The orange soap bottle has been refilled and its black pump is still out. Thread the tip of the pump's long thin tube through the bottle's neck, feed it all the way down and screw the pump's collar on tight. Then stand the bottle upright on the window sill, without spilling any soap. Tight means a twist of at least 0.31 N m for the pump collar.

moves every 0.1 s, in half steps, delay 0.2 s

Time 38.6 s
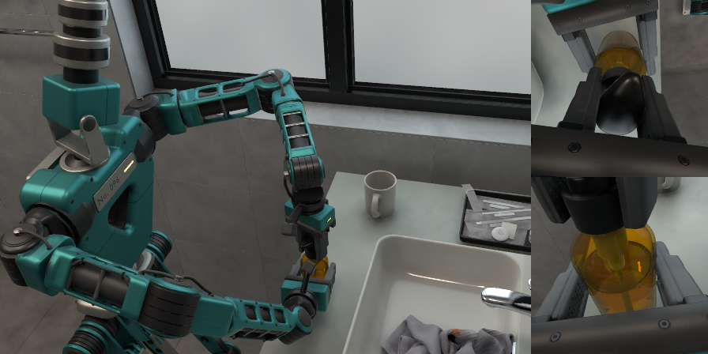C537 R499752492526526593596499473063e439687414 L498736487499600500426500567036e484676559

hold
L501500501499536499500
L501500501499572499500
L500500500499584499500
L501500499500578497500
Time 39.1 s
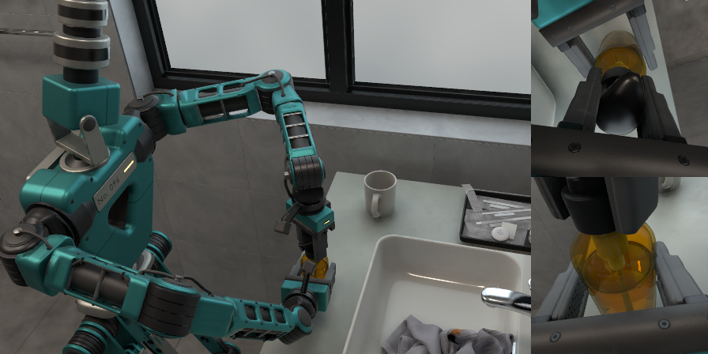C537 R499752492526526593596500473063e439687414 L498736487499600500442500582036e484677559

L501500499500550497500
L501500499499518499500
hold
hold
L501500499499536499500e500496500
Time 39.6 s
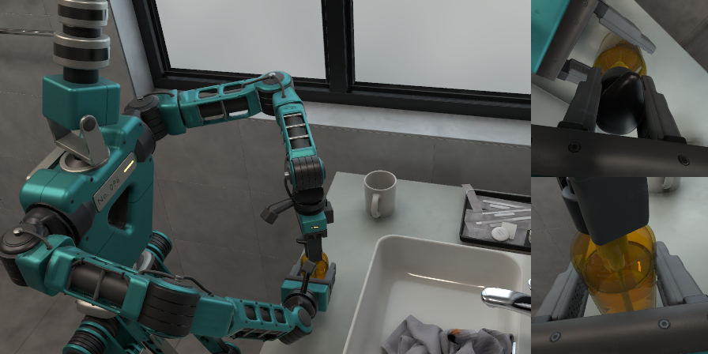C537 R499752492526526593596499473063e439688414 L498736487499600500484499599036e485678559

Re499502499 L501500499499572499500
L501500499497584497500
L501500499497578497500
L501500499499550499500
L500500497499518499500
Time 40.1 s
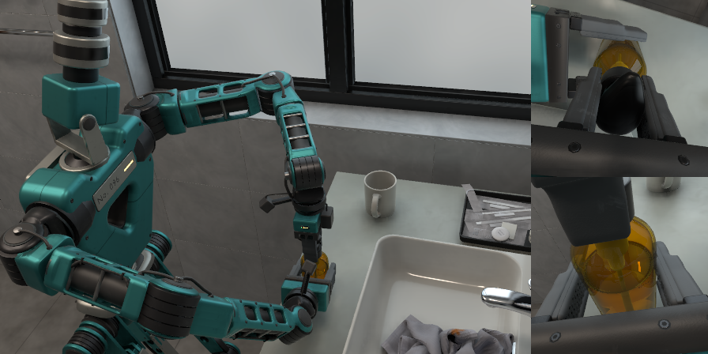C537 R499752492526526593596499473063e438688414 L498736487499600500533500594036e485678559

hold
hold
L501500499499536499500
L501500499499572499500
L500500500499584499500
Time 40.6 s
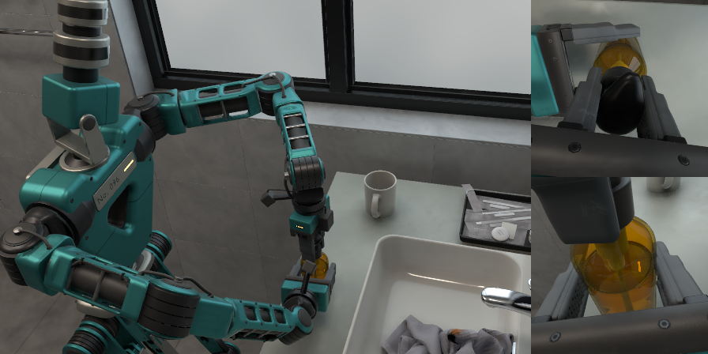C537 R499752492526526593596499473063e438688414 L498736487499600501550500587036e485678559

L499500499499578499500
L499500499499550499500
hold
hold
hold
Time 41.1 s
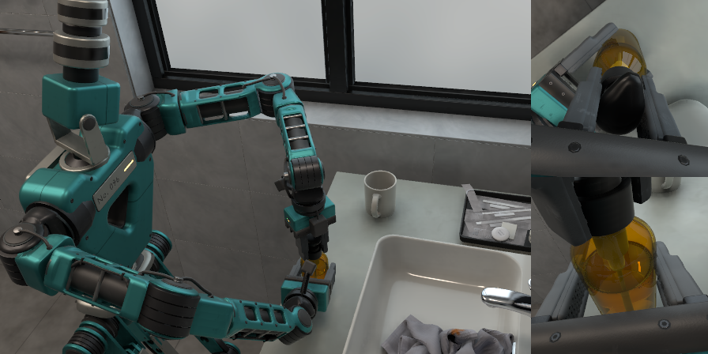C537 R499752492526526593596499473063e438688414 L498736487500600501591500542036e485679559

L501500499497500500522
hold
hold
hold
hold
hold
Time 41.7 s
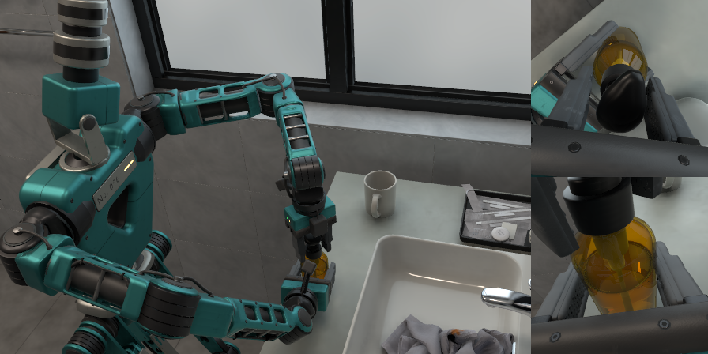C537 R499752492526526593596500473063e438688414 L498736487500600499591500542056e485679559

L500490500500492500500
L500470500500480500500
L500452500500458500500e497468497
L500444500501432501500
L500448500501412501500
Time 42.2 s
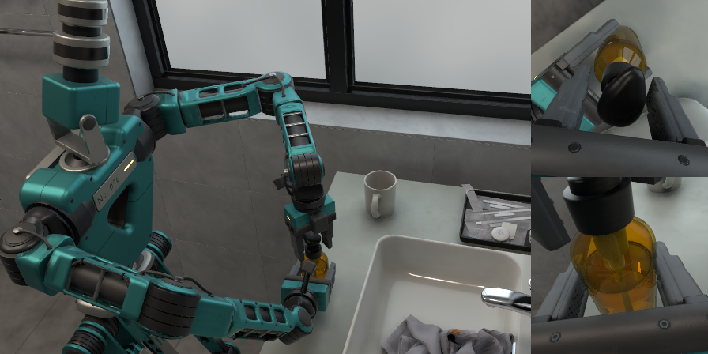C537 R499752492526526593596500473063e438688414 L498734487500600499587500549058e485678560

L499464501500400500500
L500480500500392500500
L500492500500390500500
L499498499500390500500e497484500
L500500500500388500500
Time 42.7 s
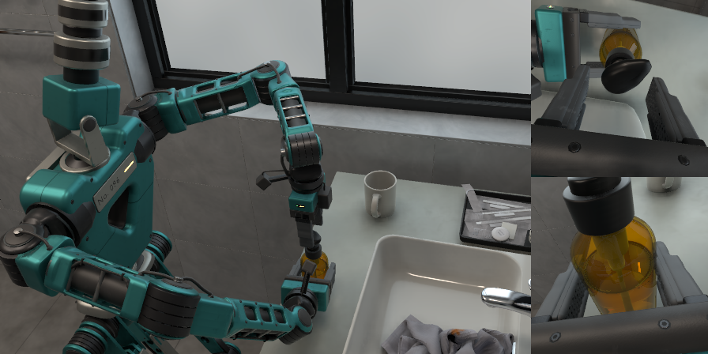C537 R499752492526526593596500473063e438688414 L498722487500600500523500597058e484671559

L500500500500388500500
L500502500500388500500
L500502500500390500500
L500500500499390501500
L500508500499392501500e499492499
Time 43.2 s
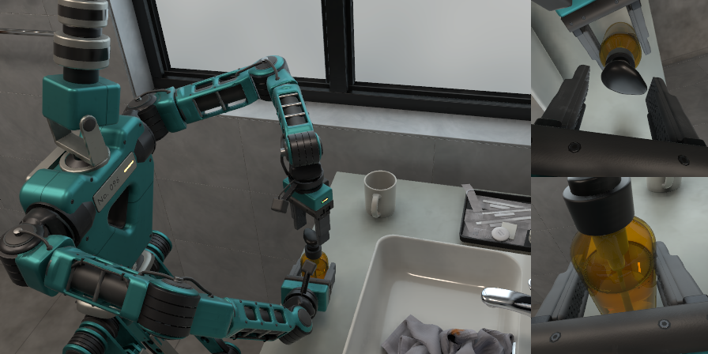C537 R499752492526526593596500473063e438688414 L498722487500600500427500568058e483668559

L500524500500400500500e499494499
L499542499500416500495
L500556500500434500500
L500556500500452500492
L500542500500470500500
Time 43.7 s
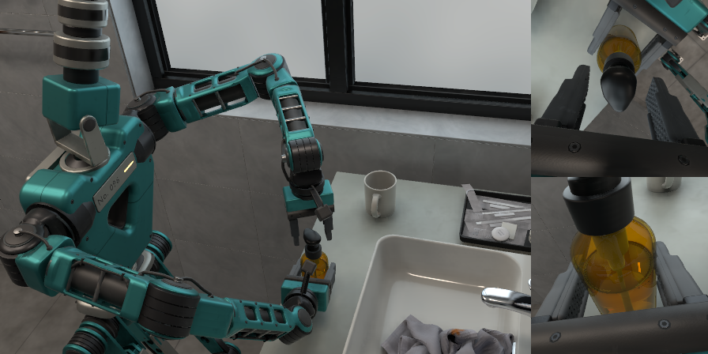C537 R499752492526526593596500473063e438688414 L498727487500600500402500481058e483667559

L500524500500484500460
L500508500500494500460
L500502500500498500460
R501500501 L499502501500500500490
L499502501500500500490
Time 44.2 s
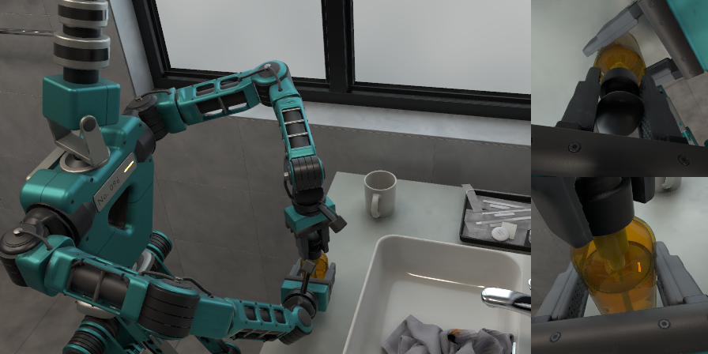C537 R499752492526526593596499474063e438688414 L498737487500600500410500456037e484671558

L500502500500502500490
hold
hold
hold
hold
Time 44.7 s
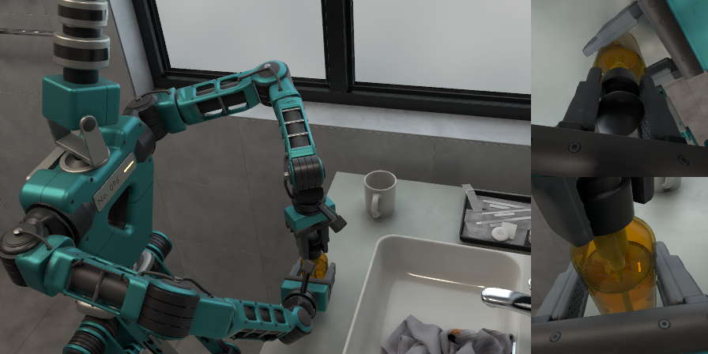C537 R499752492526526593596499473063e438688414 L498737487500600500410500456036e484671558

L500502500500536500500
L500502500500572500500
L500502500500584500500
L500502500500580500500
L500502500501552499500
hold
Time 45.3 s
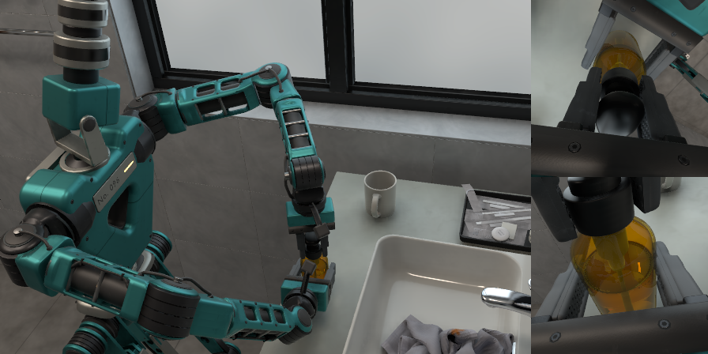C537 R499752492526526593596499473063e438688414 L498737487499600500400499503036e484672559

hold
hold
L500502500499536499500
L500502500499572499500e500500503
L500502500499586499500
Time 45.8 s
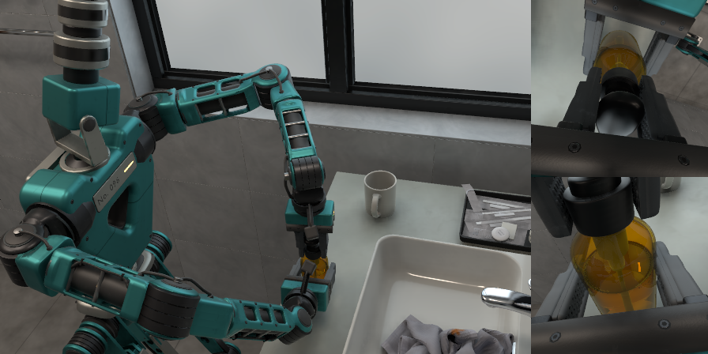C537 R499752492526526593596499473063e438688414 L498737487499600500402499522036e484673558

L501502499500580497500
L501502499500550497500
L501502499499518499500
L503502500499504499500
hold
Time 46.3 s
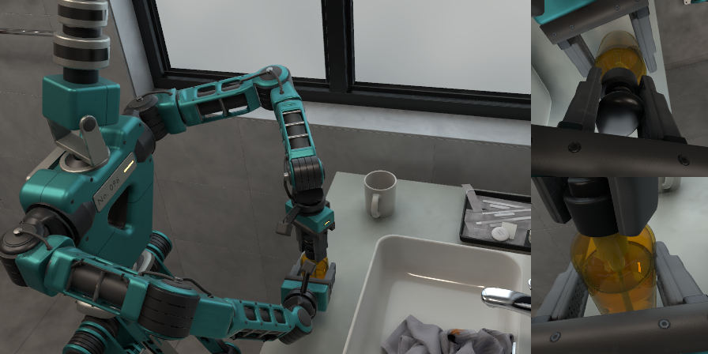C537 R499752492526526593596499473063e438688414 L498737487499600500433499574036e484674559

hold
L501502499500534497500
L501502499499570499500
L501502499499584499500
L501502499499580499500
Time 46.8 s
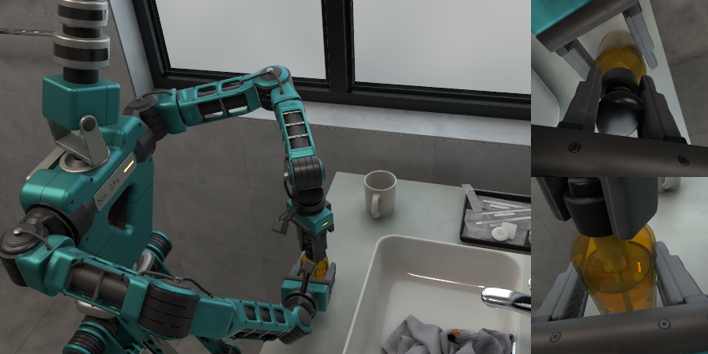C537 R499752492526526593596499473063e438688414 L498737487499600500447499585036e484674559

L501502499499552499500
hold
hold
hold
L503502497499536499500e500498500
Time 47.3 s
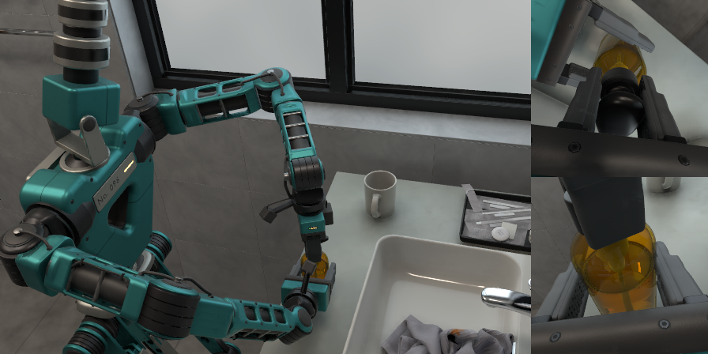C537 R499752492526526593596499473063e438688414 L498737487499600501491499600036e484675559

L503502497499572499500
L503502497499584499500
L501502499497578497500
L500502497496550498500
L502502496497518500500
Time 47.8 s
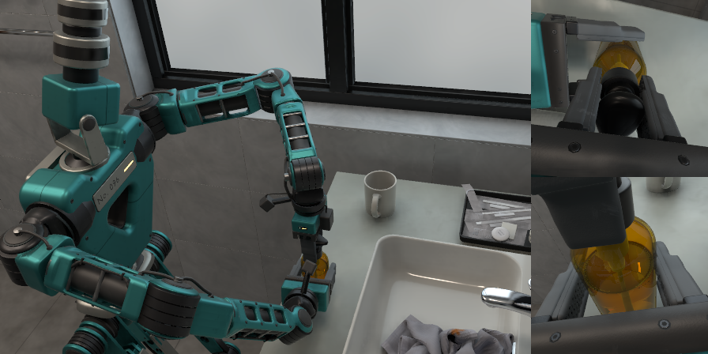C537 R499752492526526593596500473063e438688414 L498737487500600501540499592036e484676559

hold
L500502497497502500500
L500502497
L500502497497504500500
L500502497497514500500
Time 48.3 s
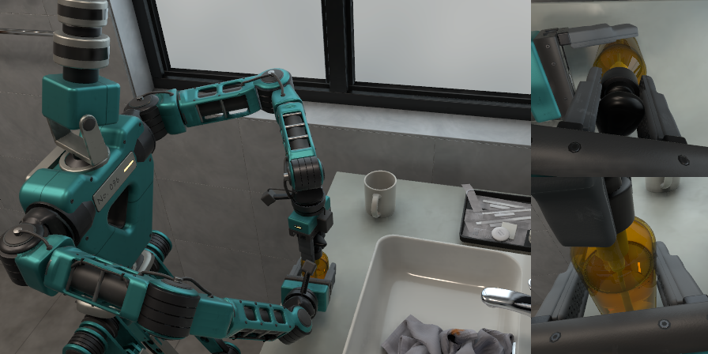C537 R499752492526526593596500473063e438688414 L498737487500600501552499585036e484676559

L500502497497526500500
L500502497499532501500
L500502497499532501500
L500502497499522499500
hold
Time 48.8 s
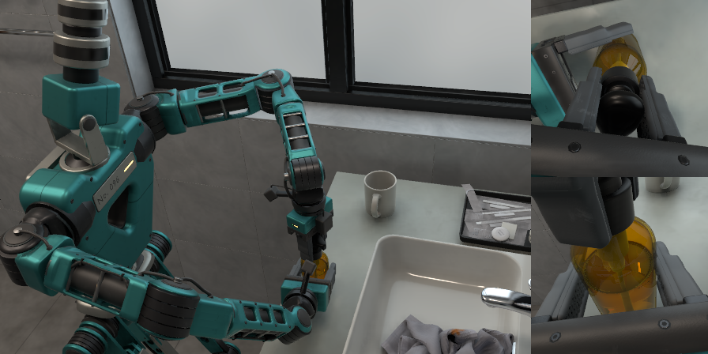C537 R499752492527526593596500472063e438688413 L498737487500600500567500574036e484676559

hold
L499502499499512501500
L499502499499522501500
L499502499500524500500
L499502499500520500500
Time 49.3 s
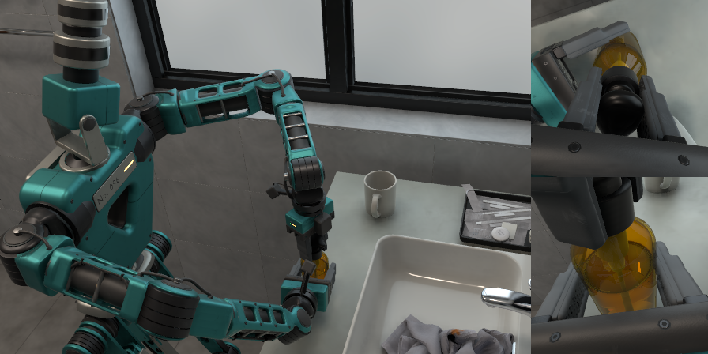C537 R499752492527526593596499472063e438688413 L498737487500600500574500567036e484677559

L500500497500514500500
hold
L499502499
hold
R499500501500496500522
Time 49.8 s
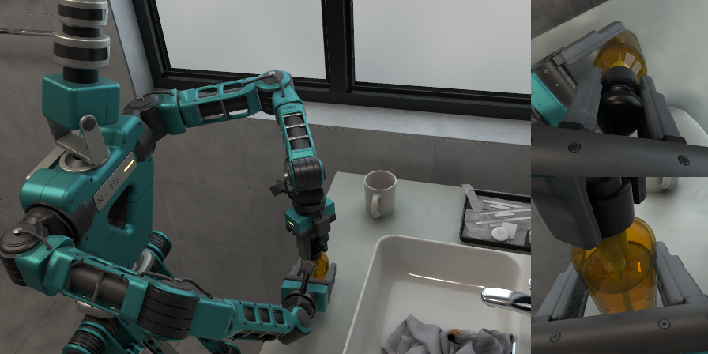C537 R499752492527526593596500472063e438688413 L498737487500600500581500559036e485677559

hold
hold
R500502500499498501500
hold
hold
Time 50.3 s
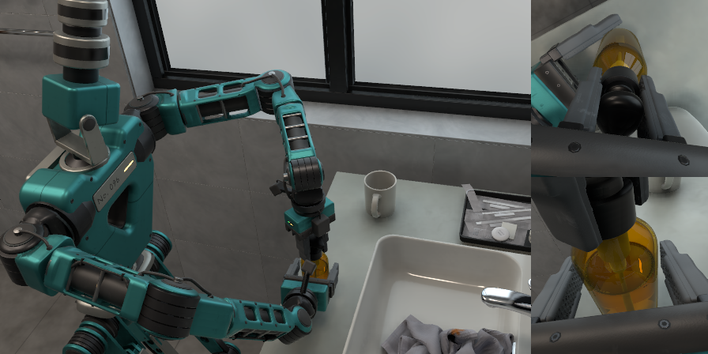C537 R499752492526526593596500473082e438688414 L498737487501600500582499557036e484677559

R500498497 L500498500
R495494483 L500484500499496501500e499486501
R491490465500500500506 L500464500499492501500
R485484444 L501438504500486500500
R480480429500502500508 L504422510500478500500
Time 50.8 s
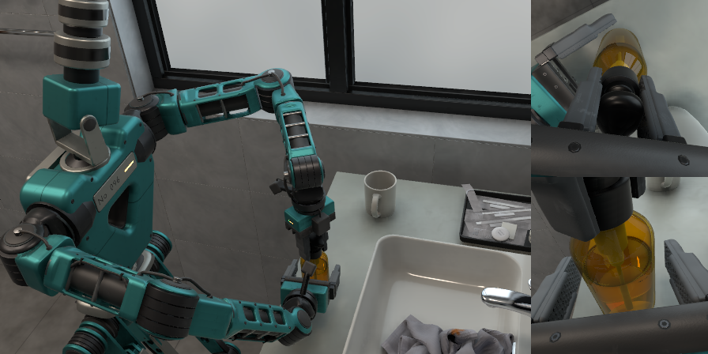C537 R498752490526526593596500473085e438687413 L498735487500600500581500559036e484676559

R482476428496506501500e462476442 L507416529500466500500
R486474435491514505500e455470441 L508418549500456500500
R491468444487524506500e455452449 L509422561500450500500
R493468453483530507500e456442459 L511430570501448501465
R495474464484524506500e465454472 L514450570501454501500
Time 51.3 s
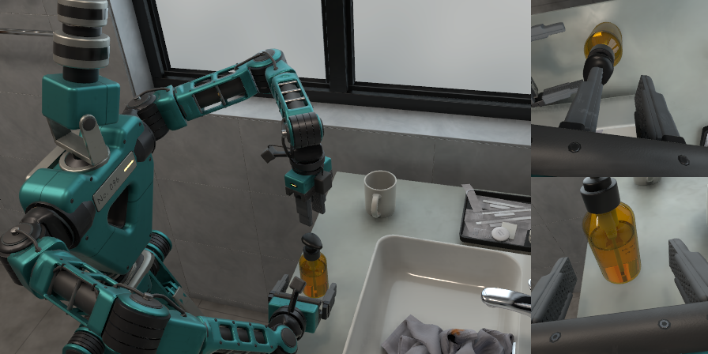C537 R494745472533531589594501465093e429680399 L499714495500600499560500580030e482666565

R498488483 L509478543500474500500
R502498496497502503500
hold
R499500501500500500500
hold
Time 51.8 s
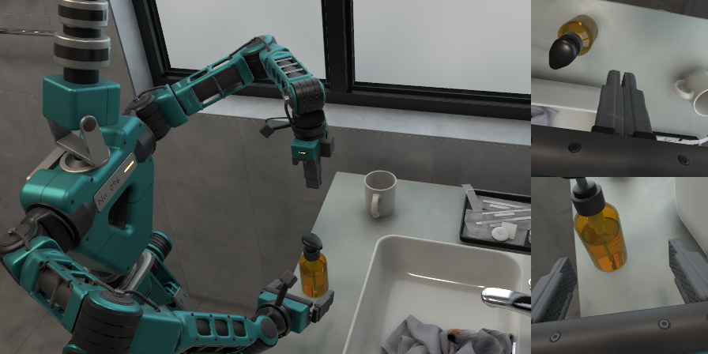C537 R494741466543540581588500453093e422670393 L501705506500600499536501593000e479662575

hold
L493500498493482498526
L485502498486460496540
L477504499479438494540
L475508496472422495540
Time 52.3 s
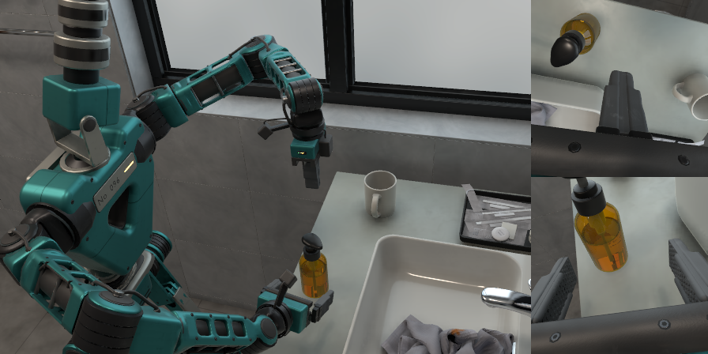C537 R493741466543540581588501453093e422670393 L500705506501600496527503596000e479663576

L476512494466416501540
L478516493463416506540e477516555
L481520490461416510540e476516551
L484522491460416512540e476520548
L486526491458418519540e478528544
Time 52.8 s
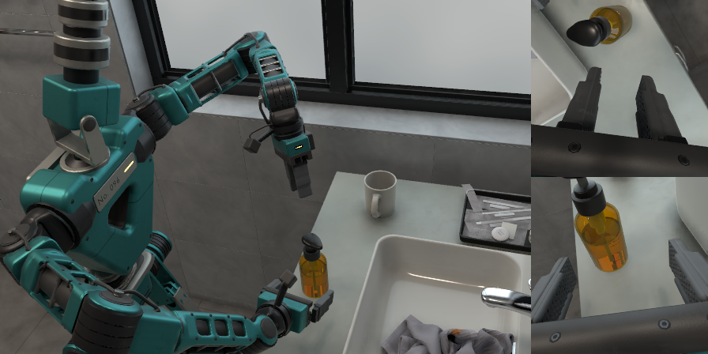C537 R493741466543540581588500453093e422670393 L494708504513595472457531585042e474666590

L489530488455422524539e478528541
L494534487452426527500e476532540
L497536487451428530500e478536536
L499540487450430534500
L502542485447434536500
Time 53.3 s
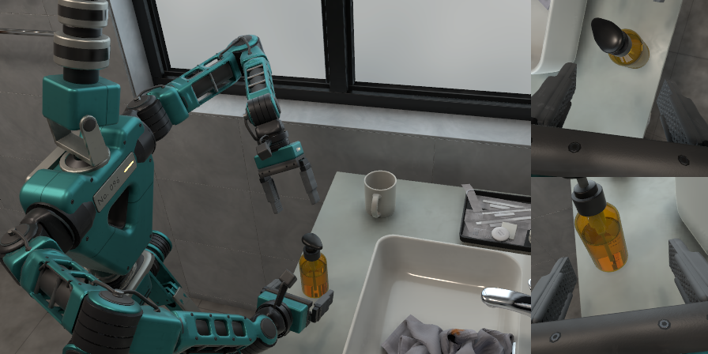C537 R493741466543540581588500453093e422670393 L491717501525582448409538516087e467673601

L504546483448444535500
L508548485453454531500
L508540488465474518500
L508528491479492503500
L505516493490498495500
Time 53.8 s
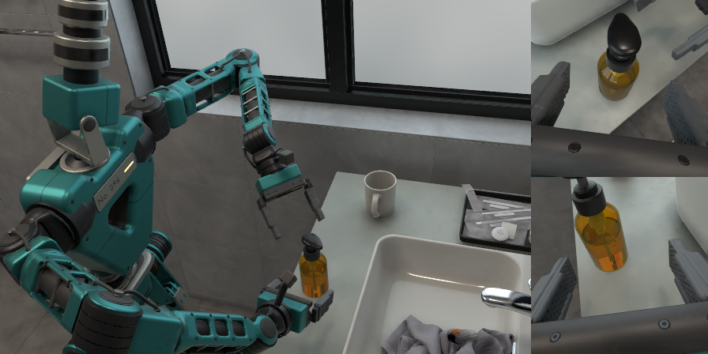C537 R493741466543540581588500453093e422670393 L492729497534563430410502457094e463685607

L501506499
L500500500500500500500
hold
hold
L502514496500500500497
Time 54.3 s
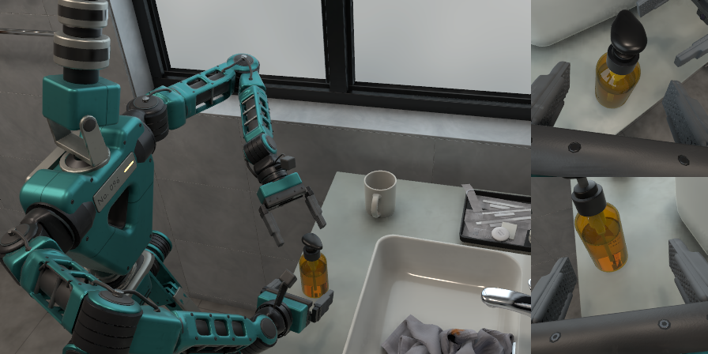C537 R493741466543540581588500453093e422670393 L493732496536557426410500456094e462689608

L505530490500500500491
L507544483
L508552479
L513548472e523524469
L518536466500500500496
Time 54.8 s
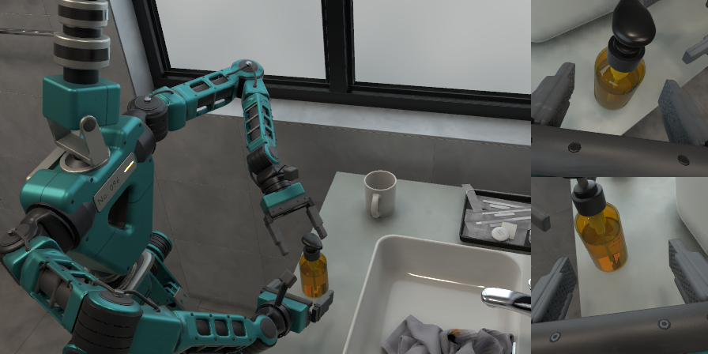C537 R493741466543540581588500453093e422670393 L494737494536557426410500456085e464692606

L518528466
L515524471500500500497
L510516481
L507510486
hold
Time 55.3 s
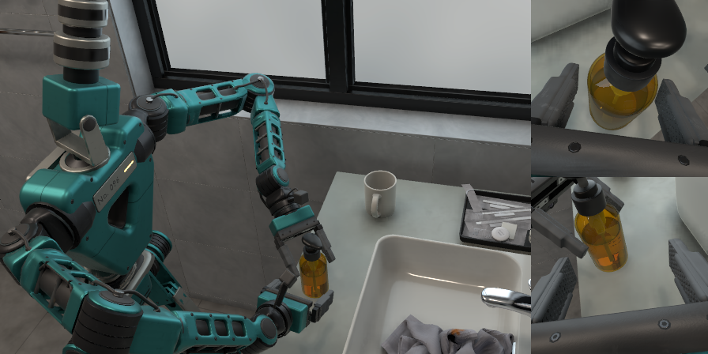C537 R493741466543540581588500453093e422670393 L498748485536557426410500456078e470698597

hold
L500500500
L500500500500500500460
L500500500500500500460
L500500500500500500460
L500500500500500500460
L500500500500500500460
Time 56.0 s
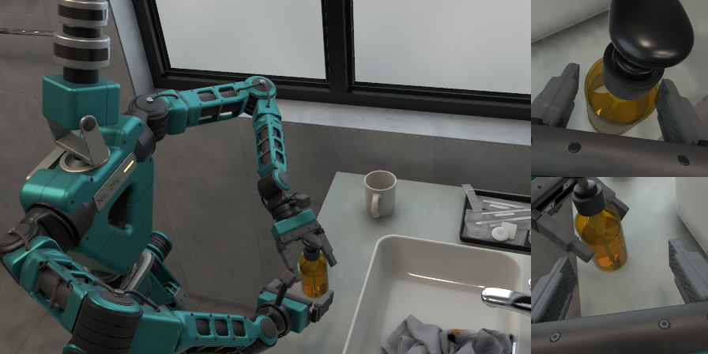C537 R493741466543540581588500453093e422670393 L499749484536557426410500456072e471700595

L500500500500500500490
L500500500500500500490
L501500501500500500490
hold
hold
L500500500
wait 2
L500484500500498500500
L500464500500496500500
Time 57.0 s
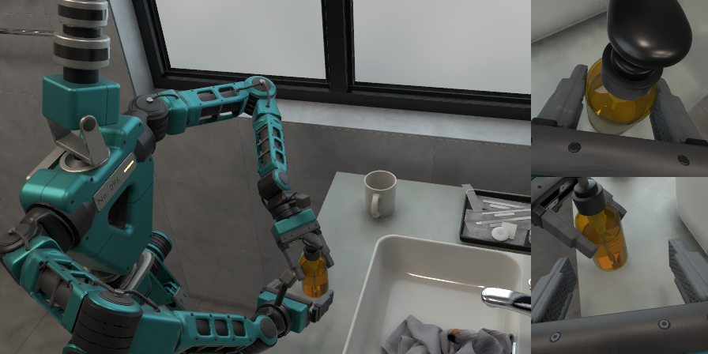C537 R493741466543540581588500453093e422670393 L499749484536557426410500456062e471700595

L503442503500494500500
L505428512500492500500e499462511
L512424538500484500500e487456528
L520428562499474499500
L524432575499470499500
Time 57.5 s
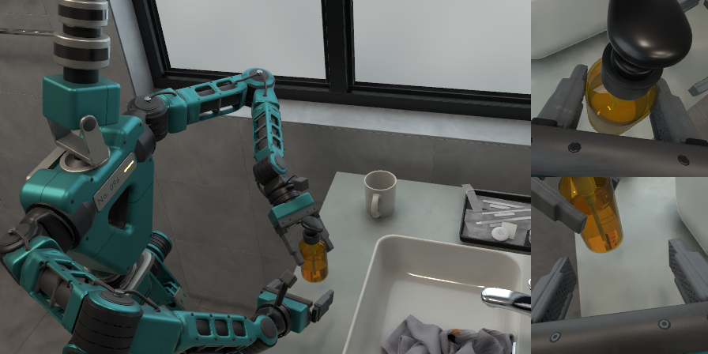C537 R493741466543540581588501453093e422670393 L500736486540558429413500451062e471694597

L528436580500470500500
L529444584500468500500
L529454590500466500500
L531468595500464500500
L535480600500462500500
